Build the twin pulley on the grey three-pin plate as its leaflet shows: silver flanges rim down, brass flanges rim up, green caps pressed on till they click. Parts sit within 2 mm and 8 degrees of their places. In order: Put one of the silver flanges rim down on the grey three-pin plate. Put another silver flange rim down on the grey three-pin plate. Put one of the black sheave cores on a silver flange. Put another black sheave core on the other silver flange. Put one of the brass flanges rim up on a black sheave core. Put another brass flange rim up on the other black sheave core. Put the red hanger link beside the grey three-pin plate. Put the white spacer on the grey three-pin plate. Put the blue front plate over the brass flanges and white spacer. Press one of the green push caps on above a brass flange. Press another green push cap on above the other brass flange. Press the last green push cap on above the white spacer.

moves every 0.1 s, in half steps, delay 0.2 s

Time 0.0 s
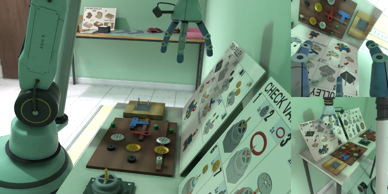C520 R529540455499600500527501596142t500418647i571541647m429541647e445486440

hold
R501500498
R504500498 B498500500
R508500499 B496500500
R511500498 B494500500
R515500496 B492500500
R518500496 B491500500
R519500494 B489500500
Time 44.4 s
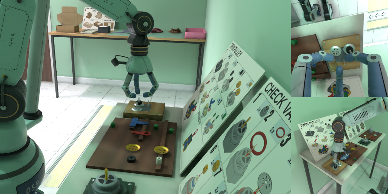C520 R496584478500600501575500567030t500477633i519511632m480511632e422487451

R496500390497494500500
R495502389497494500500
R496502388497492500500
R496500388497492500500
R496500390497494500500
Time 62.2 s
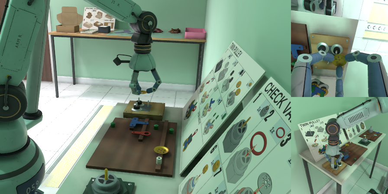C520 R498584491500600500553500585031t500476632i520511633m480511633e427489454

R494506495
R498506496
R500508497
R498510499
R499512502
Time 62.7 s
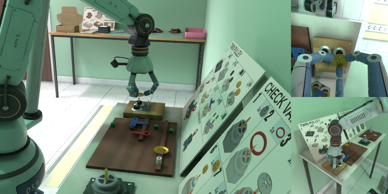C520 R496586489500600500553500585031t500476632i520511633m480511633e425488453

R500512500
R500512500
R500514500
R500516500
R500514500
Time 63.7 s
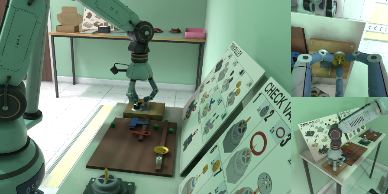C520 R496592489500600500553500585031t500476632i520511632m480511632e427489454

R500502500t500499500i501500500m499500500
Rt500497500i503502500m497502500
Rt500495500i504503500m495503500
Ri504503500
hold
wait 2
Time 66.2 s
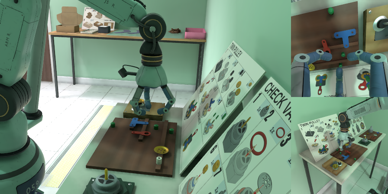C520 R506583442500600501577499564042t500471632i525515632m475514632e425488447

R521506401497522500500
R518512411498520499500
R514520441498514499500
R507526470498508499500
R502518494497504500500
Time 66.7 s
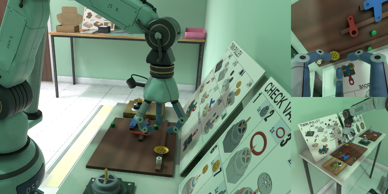C520 R511584415500600501588500548042t500471632i525515632m475514632e433492442

hold
hold
R500500500
hold
hold
hold
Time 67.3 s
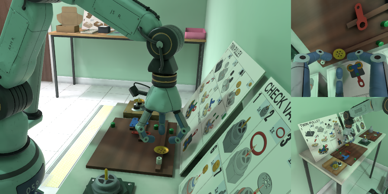C520 R512588411500600500589500545042t500471632i525515632m475514632e436494440

R501512498
R500524497
R500530497
R500530500
R500524500
R500516500
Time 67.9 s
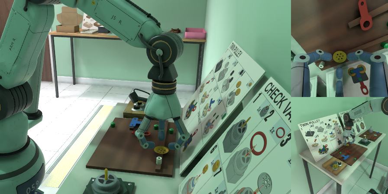C520 R512593411500600500589500545042t500471632i525515632m475514632e437495440

R500508500
hold
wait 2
Rt500506500i496498500m504498500
hold
Rt500505500i496498500m504498500
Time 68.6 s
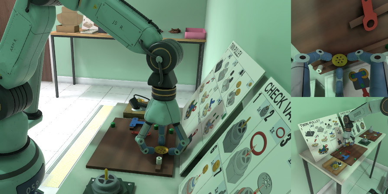C520 R512596411500600500589500545042t500471632i525515632m475514632e439495439

Rt500503500i496498500m504498500
Ri496498500m504498500
Rt500498500i499500500m501500500
Rt500500499i497498498m503498498
Rt500501498i496497497m505497497
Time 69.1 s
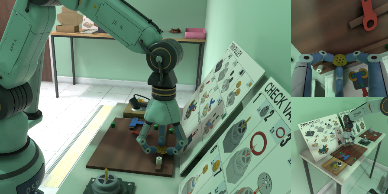C520 R512596411500600500589500545031t500477633i521512633m479512633e439495439

Rt500503498i495497497m506497497
Rt500503499
hold
hold
R500492500
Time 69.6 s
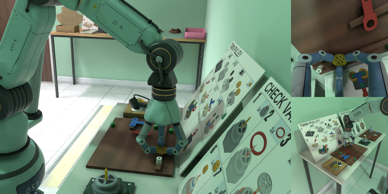C520 R512596411500600500589500545031t500476632i521511632m479511633e439495439

R500484500
R499468502
R498456506
R493450532500492500500
R486456562502482501500
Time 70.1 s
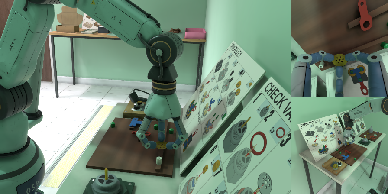C520 R512591411500600500589500545031t500476632i521511632m479511633e437495440

R480474587502476501500
R478490598500476500500
R477498602500474500500
R477500602503472500500
R477500602503472500500
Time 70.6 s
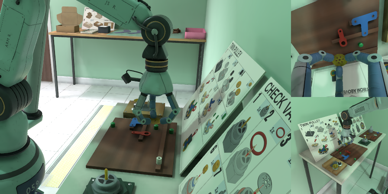C520 R507583431500600499580500560031t500476632i521511632m479511633e428490445

R476500604502474501500
R476500604502474501500
R478502601502474501500
R479500596502474501500
R481500583503478500500
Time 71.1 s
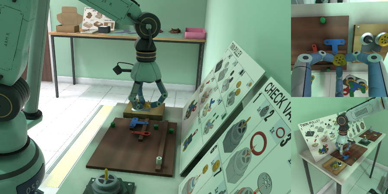C520 R501583459500600499562501578031t500476632i521511632m479511633e421487449

R486502562503484500500
R494504535502490501500
R498502516
R499500504
hold
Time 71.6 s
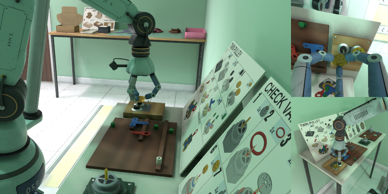C520 R497584475500600499549501587031t500476632i521511632m479511633e421487450

hold
hold
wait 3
Ri494499498m505497498
hold
hold
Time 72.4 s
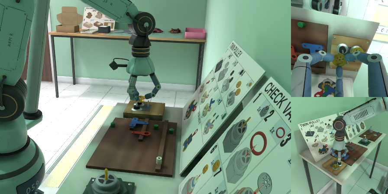C520 R497584476500600500549500587031t500476632i521511632m479511633e421487450

R495504504
R490506507
R488506509
R491506508
R495508506
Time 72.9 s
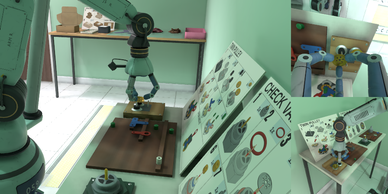C520 R496585477500600500549500587031t500477632i520512633m479511633e421487450

R496508505
R496508502
R497510500
R500512500
R502512501
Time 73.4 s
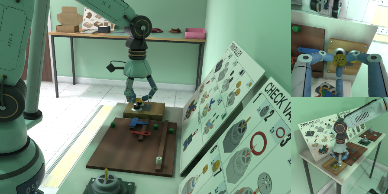C520 R494587478500600500549500587031t500477632i520512633m479511633e421487450

R500512500
R501514498
R503516500
R502514501
hold
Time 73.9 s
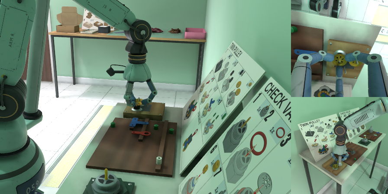C520 R494590478500600500549500587031t500477632i521512633m479511633e422487451

hold
R501502498
hold
Ri496498499m504498498
Rt500501499i499499499m501499499
R502504501t500499500i501501500m499500500
Rt500496500i503502500m497502500
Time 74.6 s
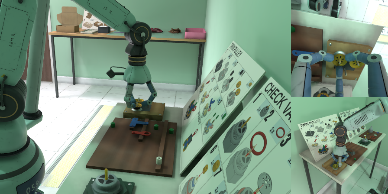C520 R494592478500600500549500587031t500476632i521511633m480511633e423487451

Rm496502500
hold
Rm498501500
hold
Ri500501500m500501500
hold
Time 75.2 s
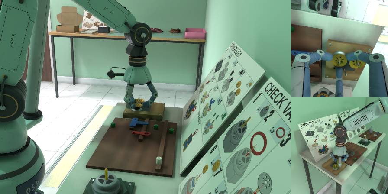C520 R494592478500600500549500587039t500472632i524513633m476514633e423487451

R500498500
R500494500
R498488499
R500474497
R503462490
R508466459500502500500
R513478422500506500500
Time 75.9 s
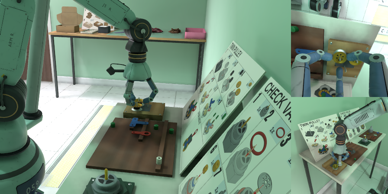C520 R494588478500600500549500587039t500472632i524514633m476514633e422487450

R515490402500510500500
R517496396500510500500
R518500394498510499500
R518502391497510500500
R515508402497510500500
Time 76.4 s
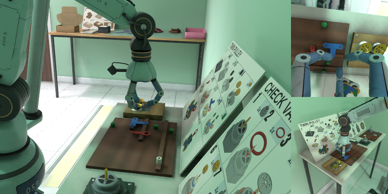C520 R498583455500600501555499583039t500472632i524514633m476514633e418486448

R515516416497508500500
R509524447498506499500
R504526478498504499500
R501518496
hold
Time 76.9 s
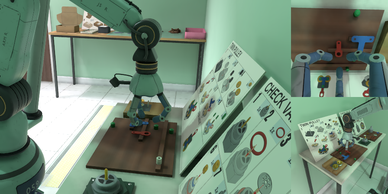C520 R501587434500600501561499579039t500472632i524514633m476514633e423488447

hold
hold
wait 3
R500512500500502500500t500502500i498498499m502499499
R500524500t500504499i495497498m505497498
R501530498500502500500t500501500i498499499m502499499
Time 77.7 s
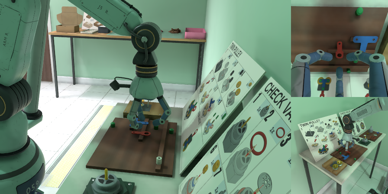C520 R501589434500600500561500579039t500472632i524514633m476514633e424488447

R503528500t500503499i496498498m504498498
R500524500t500500501i502501501m499501501
R500516500i502501501
R500508500
Rt500499500
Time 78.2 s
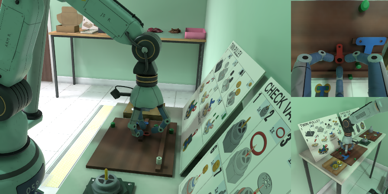C520 R502596434500600500563500578031t500476632i520511631m480512631e427489446

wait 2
Rt500505500i496498500m504497500
hold
Rm504497500
Rt500503500i496498500m504498500
Rm504498500
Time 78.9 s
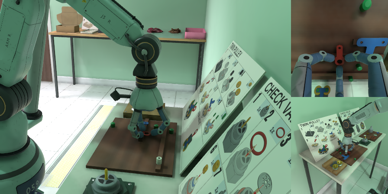C520 R502597434500600500563500578028t500479632i519511632m481511632e428489446

Rt500499500i499499500m501499499
Rt500501499i496498498m504498497
Rt500501498i496498497m505498496
Rm505498497
hold
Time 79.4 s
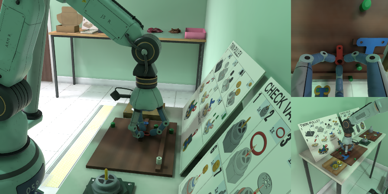C520 R502596434500600500563500578025t500480632i518510633m482509633e428489446

hold
R500492500
R500482500
R500464503
R502452511
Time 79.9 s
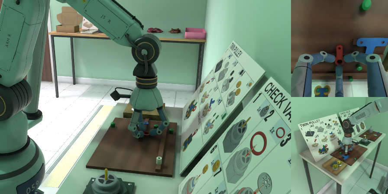C520 R502596434500600500563500578025t500479632i518510632m483509632e427489446

R512456541
R523468577
R528484597i496498498
R528496603
R530500604
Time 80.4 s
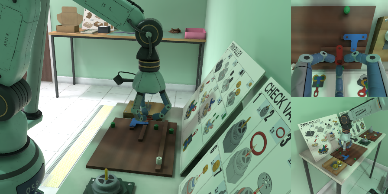C520 R504586443500600500563500578025t500479632i518510632m483509632e424488448

R530500607
R526500599
R525502588
R518504563
R511504538
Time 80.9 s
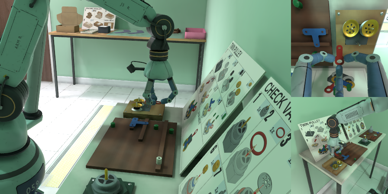C520 R512585471500600499563501578025t500479632i518510632m483509632e433491453

R505502516
hold
hold
hold
hold
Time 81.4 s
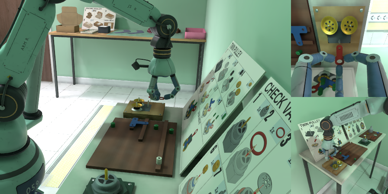C520 R515586481500600500563500578025t500479632i518510632m483509632e437493456

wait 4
R494502501501500498500
R490504500501500496500
R490504500501500496500
R494504501
R497508500501500498500
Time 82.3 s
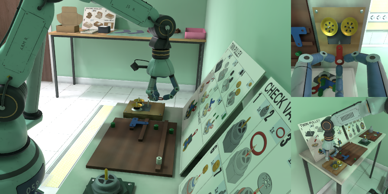C520 R514586481502600500563499578025t500479632i518510632m483509632e436493455

R500510500
R500510500
R500512500
R500514500
R500516500
